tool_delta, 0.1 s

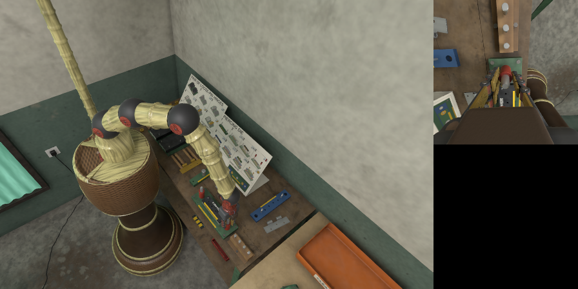R 86 1271 568, 1 100 0, -80 1 -60, 30. Base. Camera 2173, 2 76 65, 100 -3 0

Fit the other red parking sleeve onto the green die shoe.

R499500500500500500515 B500500500
